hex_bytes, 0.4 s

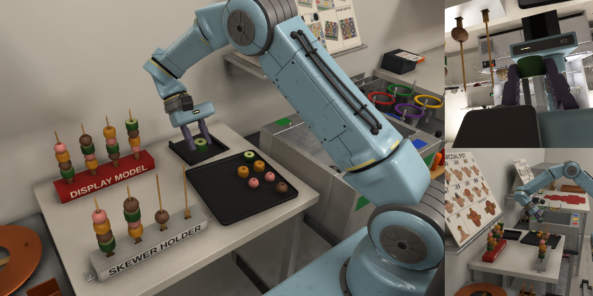R -65 483 706, 37 77 -53, 82 0 57, 31. Base. Camera 669, 0 57 82, 100 0 0

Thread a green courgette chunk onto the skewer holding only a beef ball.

5B256E74A800800800A72800800800
